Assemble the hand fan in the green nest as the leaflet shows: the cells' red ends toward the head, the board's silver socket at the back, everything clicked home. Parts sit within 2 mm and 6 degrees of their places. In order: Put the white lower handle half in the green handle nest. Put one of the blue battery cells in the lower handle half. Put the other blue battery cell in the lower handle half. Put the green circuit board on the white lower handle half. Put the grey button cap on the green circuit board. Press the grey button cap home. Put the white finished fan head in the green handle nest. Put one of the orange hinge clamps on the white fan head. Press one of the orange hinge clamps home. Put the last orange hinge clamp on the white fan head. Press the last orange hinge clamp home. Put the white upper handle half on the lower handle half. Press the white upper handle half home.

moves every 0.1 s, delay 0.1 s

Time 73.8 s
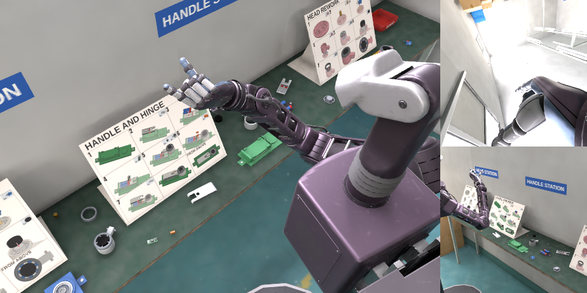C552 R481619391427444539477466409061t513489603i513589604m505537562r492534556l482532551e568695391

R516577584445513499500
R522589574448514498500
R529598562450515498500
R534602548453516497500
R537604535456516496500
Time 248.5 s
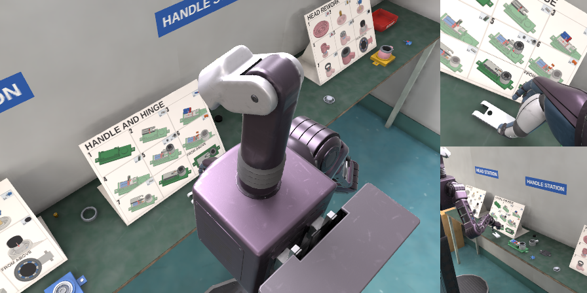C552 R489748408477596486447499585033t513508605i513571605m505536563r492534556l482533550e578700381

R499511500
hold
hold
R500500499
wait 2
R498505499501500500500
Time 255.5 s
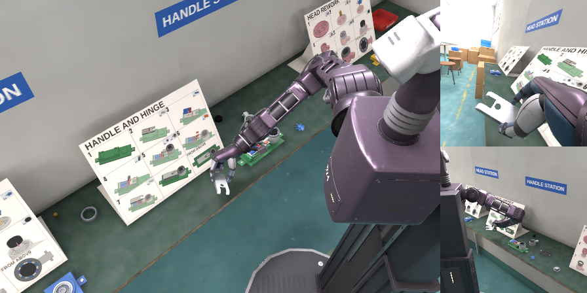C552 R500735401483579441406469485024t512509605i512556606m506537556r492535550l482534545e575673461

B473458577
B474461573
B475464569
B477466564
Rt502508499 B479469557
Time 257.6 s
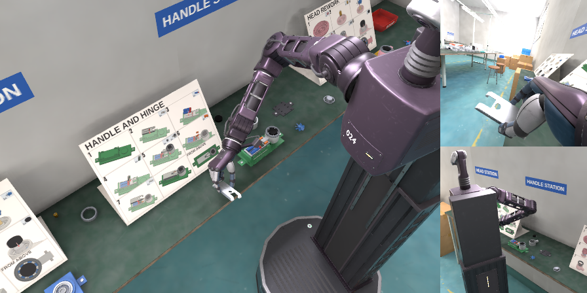C552 R504735396510579440422469446024t512509605i512556606m506537556r492535550l482534545e545670481

R508501515504485501500
R510501519505482501500t501508500
R511501521505481501500
R512501522506480501500
R512501522506480501500t501509499i501492498
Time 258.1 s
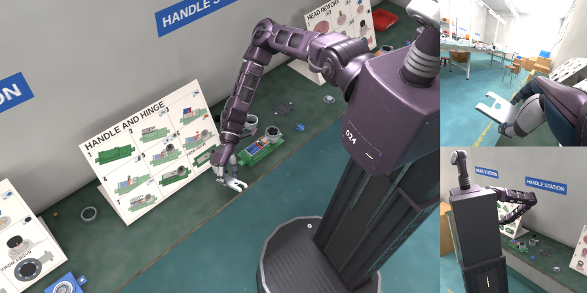C552 R508736404523583450440472425024t512509605i512556606m506537556r492535550l482534545e535658482

R512501522506479501500i501493498
R512502522506479501500t501510499i501491498
R512502522506479501500t501511499i502490498m500500499r500501499l500501499
R512502521506480501500t501511499i502488497m500500498r500501498
R513501521505480502500t501513498i502487496
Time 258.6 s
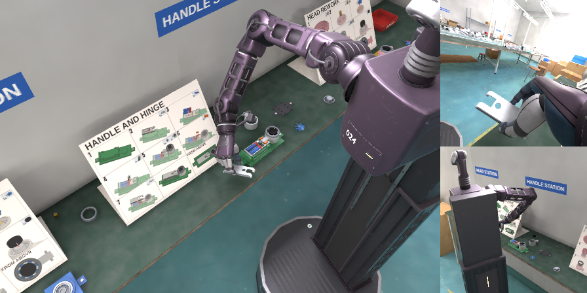C552 R514737416535588468469479407024t513510605i513556606m506537555r492535549l482534545e533653482

R512501521505479503500t501514498i502486496m500501498l500500499
R513502521505479503500t501512499i502488497r500500499
R513502521505479503500t501511499i501490497
R513502521504480504500t501510499i501491498
R513501521503480505500t501507499i501493498m500500501
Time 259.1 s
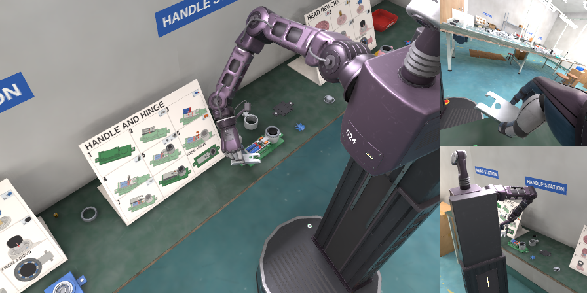C552 R520738427538592488503486401024t513510604i513555606m506538553r492536548l482535543e532651482

R513501521503480505500m500499502r500500501l500500501
R513501521503479505500
R513502521503479505500m500499502r500499502
R513501520503480504500
R514501521503480504500
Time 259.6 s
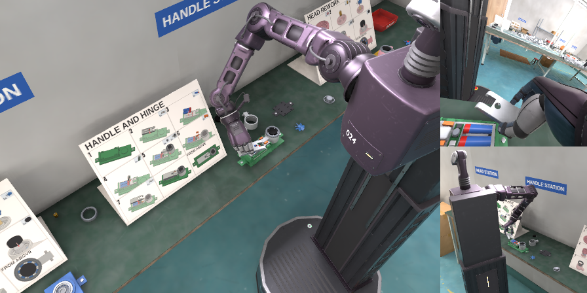C552 R526739438531595504537491407024t513509604i513556605m506537555r492535549l481535544e533649483

R514501521503480505500
R513502519503481505500
R511503516503483504500
R507508510502488502500
R504512504501492502500
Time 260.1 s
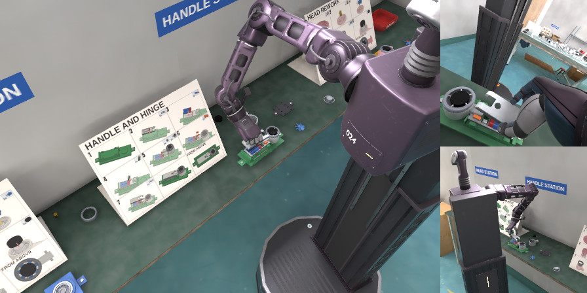C552 R531740448521596516564499423024t513509604i513556605m506537556r492535549l481535544e534647484

R501510500500496501500
hold
hold
hold
R502503497500499501500
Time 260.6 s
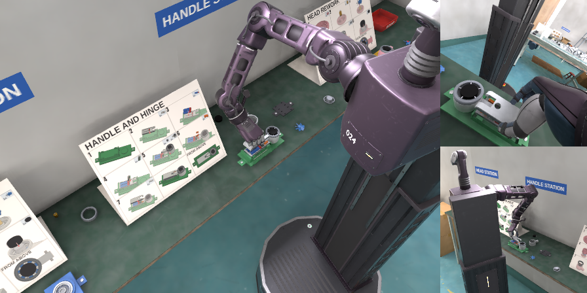C552 R532744449519597517567500426024t513509604i513556605m506537556r492535549l481535544e534649483

R504506495500499503500
R505507494502499504500
R503506496505500505500
R502505497506500505500
R501503498505500504500
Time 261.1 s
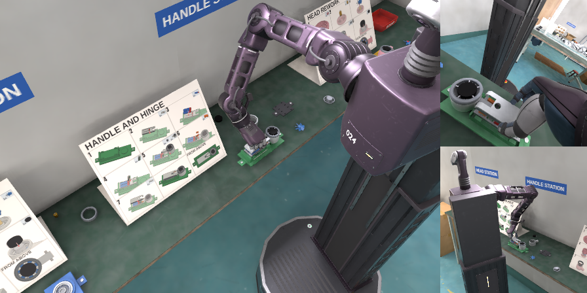C552 R533747448513597522568507427024t513509604i513556605m506537556r492535549l481535544e534650483

R501502498503500503500
hold
hold
hold
R501500499499500500500
R501501499499500499500
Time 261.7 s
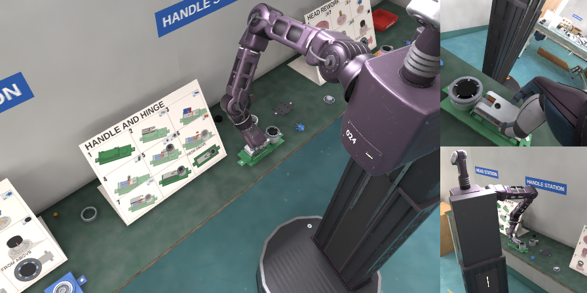C552 R533747447511596524568511427024t513509604i513556605m506537556r492535549l481535544e534650483

R500502500
R500503499
R499502500
hold
hold
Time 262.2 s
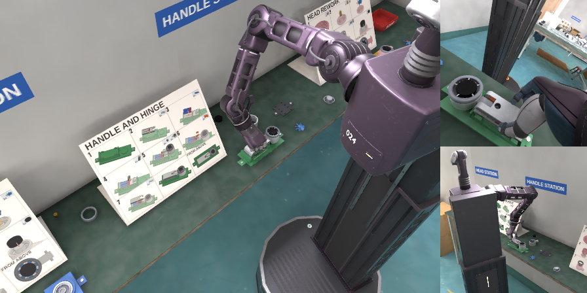C552 R533748448512597523568510427024t513509604i513556605m506537556r492535549l481535544e533651483

R500500500
R500501500
R500502499499500499500
R500503499495500496500
R499503500491500492500
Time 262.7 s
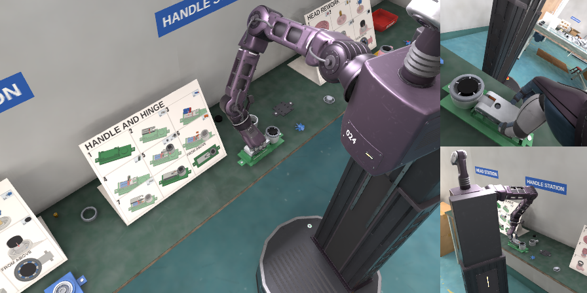C552 R533749448513597521568507427024t513509604i513556605m506537556r492535549l481535544e533652482

R499502501492500493500
hold
hold
hold
Rt500504500i500497499
R500499499t500501500i500500501
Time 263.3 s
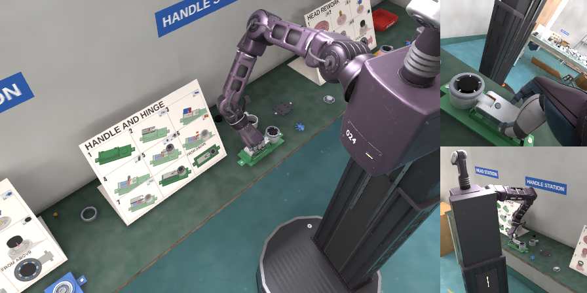C552 R533749448519597514568497427025t513509604i513557606m506537556r492535549l481535544e533654482

Rt500498500i500502500
Rt500496500i500504500
Rt500493500i500512499m500500502r500500501l500500501
Rt500496500m500500504r500499502l500500502
Rt500502500m500500505r500498503l501499504
Rt500506500i500502500r500498503
R500497499m500500503
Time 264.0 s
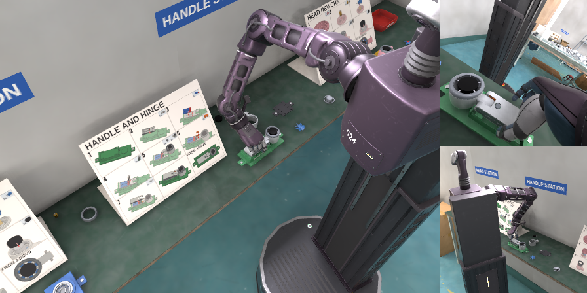C552 R533749448519597514568497427035t513505604i513569605m506537560r492533552l482534547e533654482

R500491500r500500502l500500501
R497488505l500500501
R492491513501500500500
R488496518r500501501
R489499518
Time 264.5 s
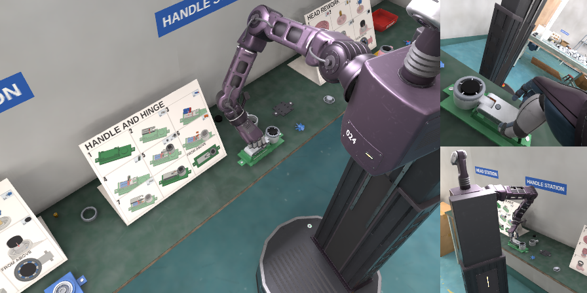C552 R531746451519597515568498427030t513509604i513569605m506537562r492533554l482533549e533651483

R492500512r500501501l500499501
hold
hold
hold
R501504499
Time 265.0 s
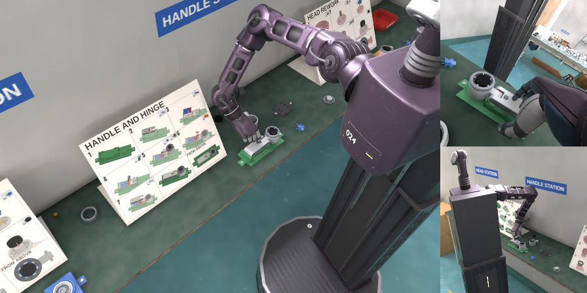C552 R528746455519597515568498427030t513509604i513569605m506537562r492534555l482532550e533651483

R501509499
R501512500
R500513500
R500517500501500501500
R500519500
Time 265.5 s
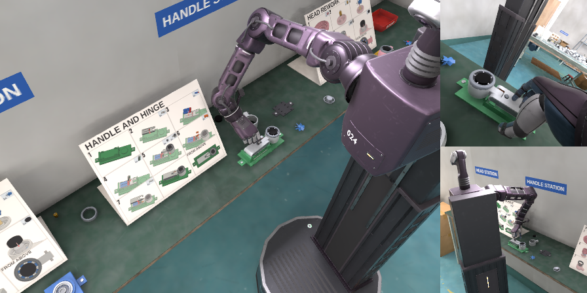C552 R528748455521597514568496427030t513509604i514567604m506537562r492534555l482532550e533653482

R500519501i498502501
R498501500500500500500t499501500
hold
Rt500501500i497503502
hold
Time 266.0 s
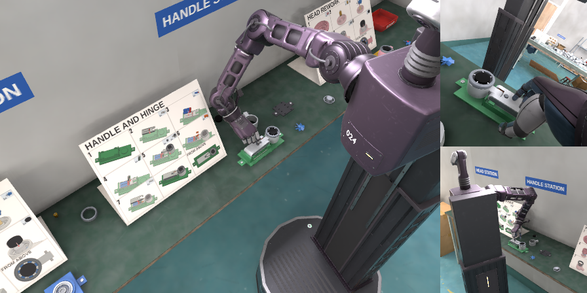C552 R528748455522597512568493427030t512510604i513570605m506537562r492534555l482532550e533654482

hold
R500502499i499500500
hold
R500501500
R500500499
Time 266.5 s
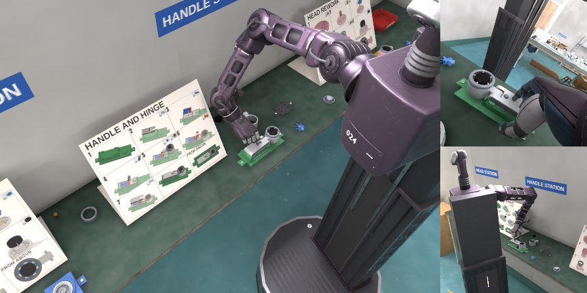C552 R528748455522597512568494427029t513510604i512569606m506537562r492534555l482532550e533653482

R500499499
R500494499i500500499
R501486500502500501500
R501480500502500502500
R501479500502500502500i501500500
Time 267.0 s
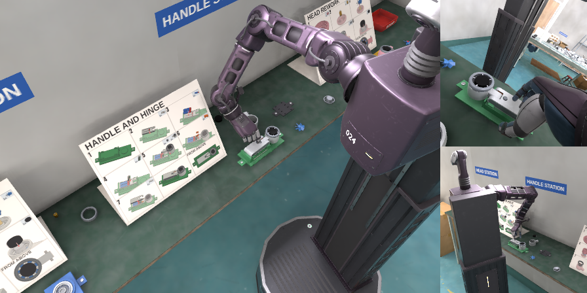C552 R528744455520597514568497427029t513510604i512569605m506537562r492534555l482532550e534649483

R500485500
hold
R500498499
hold
hold
R501493499t500493500i500507500
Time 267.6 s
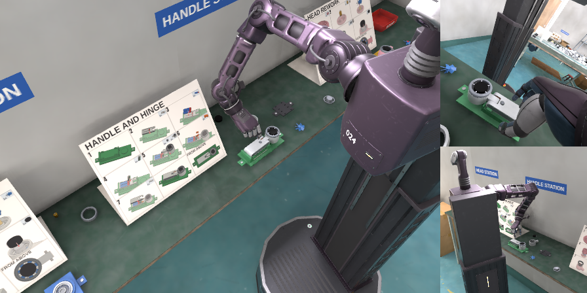C552 R528740455519597515568498427029t513510604i513569605m506537562r492534555l482532550e534645484

R501485498t500481500i500518500
R504476495t500480499i500519499
R509470489
R516467481
R521468475
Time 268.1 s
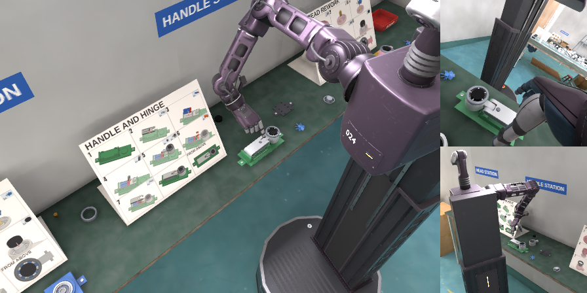C552 R530730453519597515568498427059t513490604i513588604m506537562r492534555l482532550e537636486

R523472475
R520476478
R514482483
R510487488
R505494494
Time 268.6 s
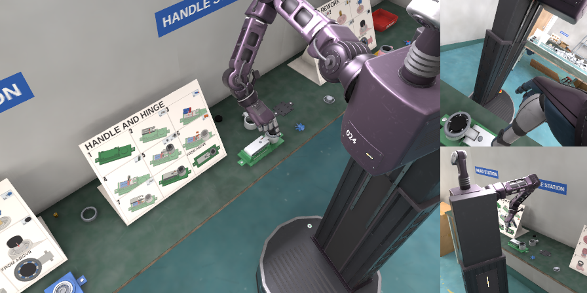C552 R539718443519597515568498427060t513490603i513589604m506537562r492534555l482532550e539628487

R502498497
hold
hold
hold
hold
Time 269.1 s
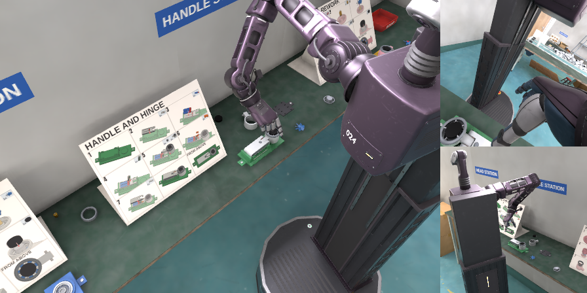C552 R540717442519597515568498427060t513490603i513589604m506537562r492534555l482532550e539628487

hold
hold
hold
hold
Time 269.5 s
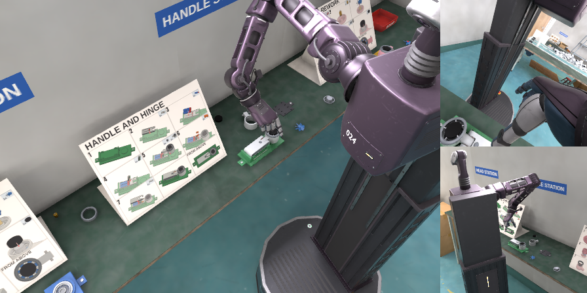C552 R540717442519597515568498427060t513490603i513589604m506537562r492534555l482532550e539628487

hold
hold
hold
hold
hold
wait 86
done
